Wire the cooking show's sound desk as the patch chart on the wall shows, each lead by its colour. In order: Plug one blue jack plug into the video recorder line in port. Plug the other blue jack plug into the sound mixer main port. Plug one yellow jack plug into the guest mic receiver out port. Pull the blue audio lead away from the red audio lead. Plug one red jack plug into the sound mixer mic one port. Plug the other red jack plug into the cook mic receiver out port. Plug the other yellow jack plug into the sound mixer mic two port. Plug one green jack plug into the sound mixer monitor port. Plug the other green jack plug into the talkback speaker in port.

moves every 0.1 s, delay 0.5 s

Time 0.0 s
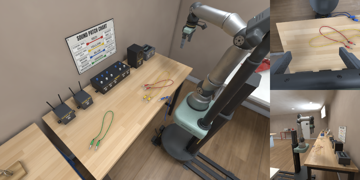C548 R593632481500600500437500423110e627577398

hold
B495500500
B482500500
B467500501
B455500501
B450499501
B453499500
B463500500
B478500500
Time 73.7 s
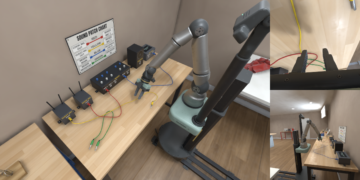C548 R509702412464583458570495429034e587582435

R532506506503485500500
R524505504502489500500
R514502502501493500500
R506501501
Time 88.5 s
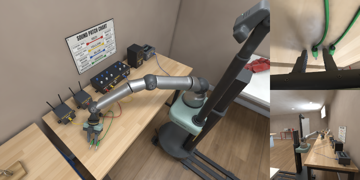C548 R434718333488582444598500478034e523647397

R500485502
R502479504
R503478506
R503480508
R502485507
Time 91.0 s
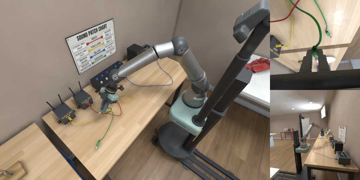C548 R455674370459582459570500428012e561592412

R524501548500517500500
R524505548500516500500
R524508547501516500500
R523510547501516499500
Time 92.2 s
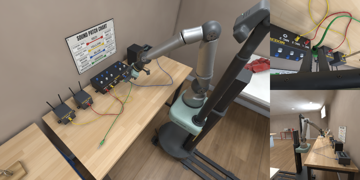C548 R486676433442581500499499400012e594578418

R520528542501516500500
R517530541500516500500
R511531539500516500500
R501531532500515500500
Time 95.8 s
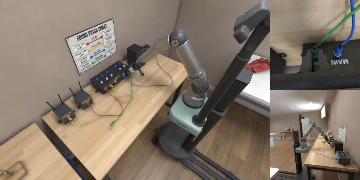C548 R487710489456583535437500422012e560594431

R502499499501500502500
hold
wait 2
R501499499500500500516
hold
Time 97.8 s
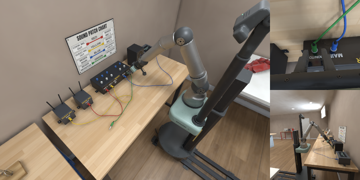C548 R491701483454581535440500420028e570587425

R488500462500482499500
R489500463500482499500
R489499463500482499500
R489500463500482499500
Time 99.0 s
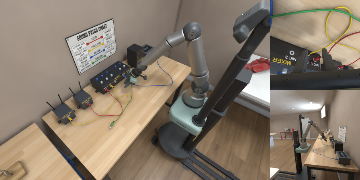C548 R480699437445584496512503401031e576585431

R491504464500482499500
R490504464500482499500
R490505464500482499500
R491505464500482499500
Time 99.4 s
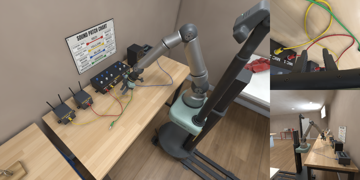C548 R476700419451585480542503409034e570589432

R491505465500482499500
R491506465500482499500
R491506465500482499500
R492505465500483499500e479515490
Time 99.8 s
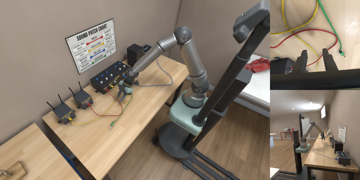C548 R471702402459586468565503424034e562593432

R492505467500484499500e480515488
R494505474500487499500
R496503483500491500500
R498501491
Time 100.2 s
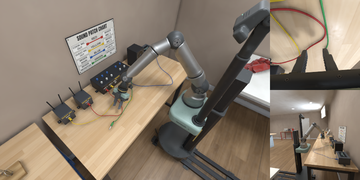C548 R468704388470586459582502442034e555598430

R499501497500499500500
hold
hold
R498508495500501500500
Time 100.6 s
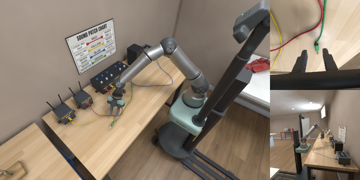C548 R465707374483587453594500465034e546605426

R496517489499502500500
R496520487
R496518489500501500500
R497516491
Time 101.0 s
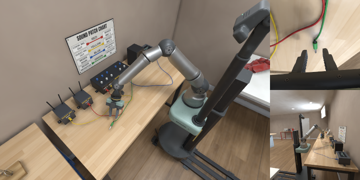C548 R464707372484587453595500467034e545606425

R497513493
R499507497
hold
R500500500
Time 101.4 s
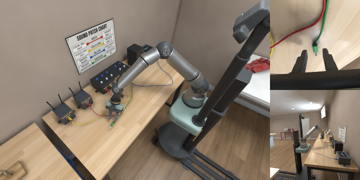C548 R463714368483586453594500466034e540611423

R499500500500501500466
hold
hold
hold
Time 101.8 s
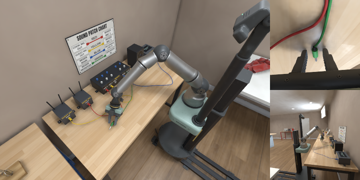C548 R462718365483587453594500465034e538613422

R500499500
R500492500
R501484501
R501479505
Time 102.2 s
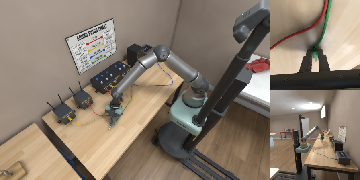C548 R462718365482587453594500465012e538613422

R502478507
R501481508
R501486507
R500492504
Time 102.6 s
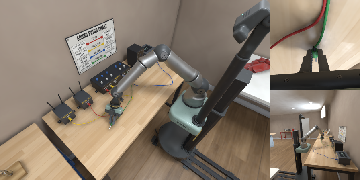C548 R462715365482587453593500464012e540611422

hold
hold
hold
R507496509500503500500
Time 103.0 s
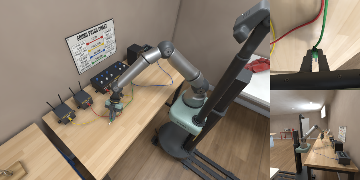C548 R463706369482587453593500464012e544607423

R514492520500507500500
R522487531500512500500
R526486537500515500500
R528485540500515500500
R529485541500515499500
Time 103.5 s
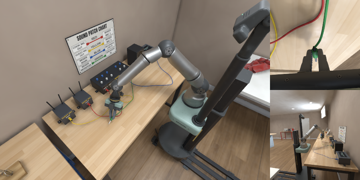C548 R463706369482587453593500464012e546605424

R529485541500516499500
R529485542500516500500e540479497
R528487543500516500500
R527488543500516499500
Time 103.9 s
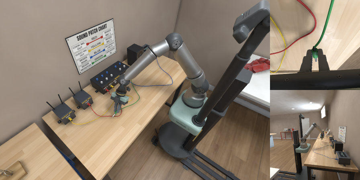C548 R473700384473586458585500447012e560594429

R527489543500516499500
R528490544500516500500
R527491545501517500500
R526493546500517499500
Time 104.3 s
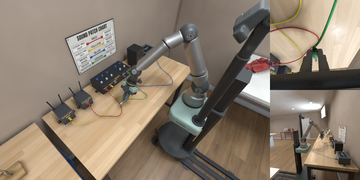C548 R485693403463586465569500428012e579584430

R526495546500517499500
R526496547500517500500
R525498548500517500500
R524501549501516499500
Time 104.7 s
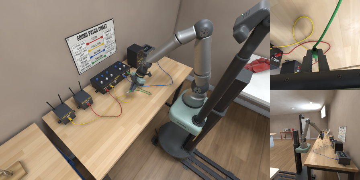C548 R496689420457586474551500414012e590580427

R523503549501516500500
R522505548500517500500
R521508549500517500500
R519511550500516499500
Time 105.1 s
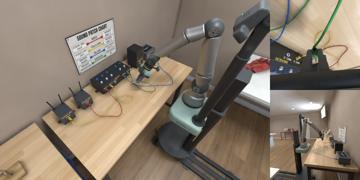C548 R509686443451586488524499403012e602577423

R518513550500516499500
R518514550501516500500
R518513549501516500500
R517514549500517500500
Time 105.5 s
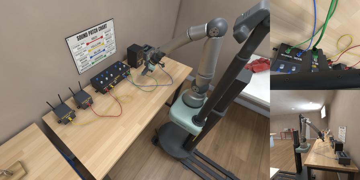C548 R519688466450586500498499400012e603577425

R514516547500517500500
R510518545501516500500
R500522537501515500500
R491526528500514500500
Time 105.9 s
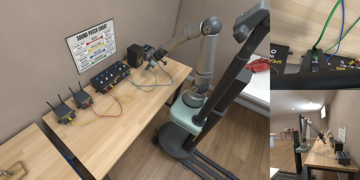C548 R527693488452587513474500404012e599579435

R488524519500511500500
R488518511501508500500
R493509505
R497502501500501500500
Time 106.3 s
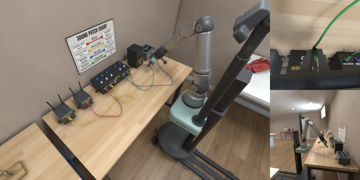C548 R531700506456587523453499412012e595583444

hold
hold
hold
R496500504
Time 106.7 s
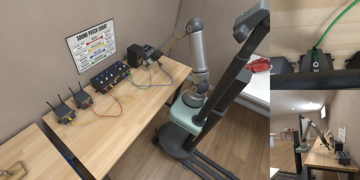C548 R527711516461587531438500422012e587589455

R492499508
R491499509500500499500
R492499507
R492499506
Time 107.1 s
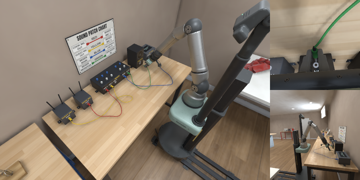C548 R526711516461587531438500422012e586589455

R493500507
R492500507
R491500507
R490500508
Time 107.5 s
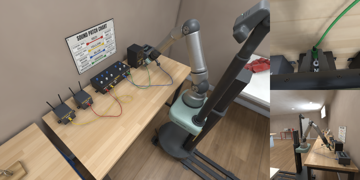C548 R523710519461587531438500422012e581591454

R488500510
R488499510
R486500511
R490500508
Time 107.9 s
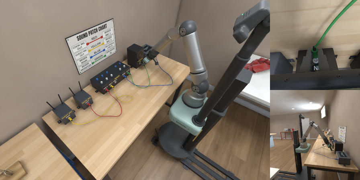C548 R520710522462587531437500422012e577593454

hold
hold
R497500502
R501500499
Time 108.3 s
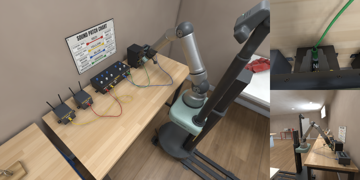C548 R517710525462588530438500422012e573595454

R501500498
hold
hold
R501500499500500500516
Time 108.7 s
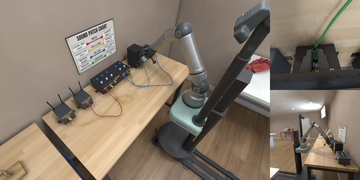C548 R516710525463588530437500422012e573595454

hold
R501499499
hold
R503495498
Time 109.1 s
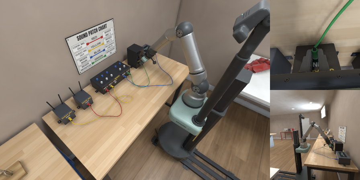C548 R516710525462587531437500422012e575594455

R507485494
R512477490500500500508
R517473485
R525475480500500500537
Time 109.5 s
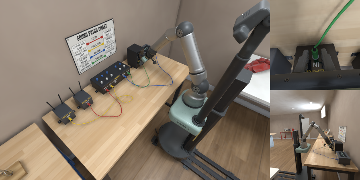C548 R517710525462587531437500422028e575594455

R533480473
R537486470499500500531
R538489469
R534491472500500500515
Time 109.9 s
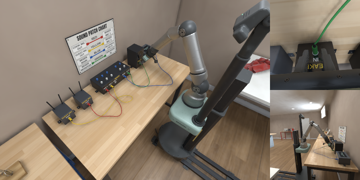C548 R521703521462587532437501422036e581588447

R526493478
R516497487
R506500495
hold
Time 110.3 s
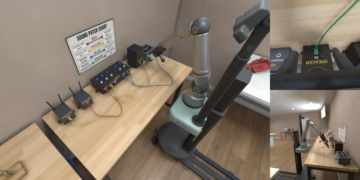C548 R536694510461587531437500422096e596580434

hold
hold
hold
hold
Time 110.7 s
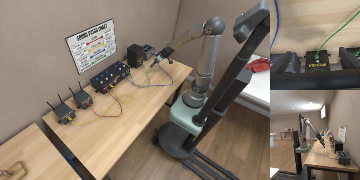C548 R546692501461586532437500422110e603578428

hold
hold
hold
hold
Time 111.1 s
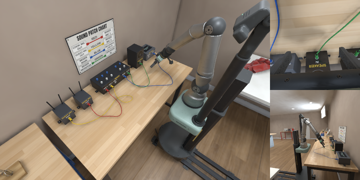C548 R546692501461587531437500422110e603578428

hold
hold
hold
hold
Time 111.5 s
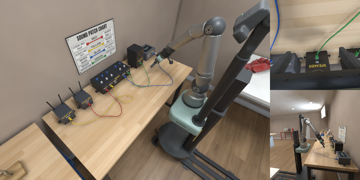C548 R546692501461587531437500422110e603578428

hold
hold
hold
hold
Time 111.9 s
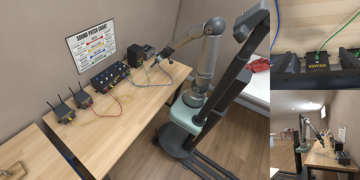C548 R546692501461587531437500422110e603578428

done
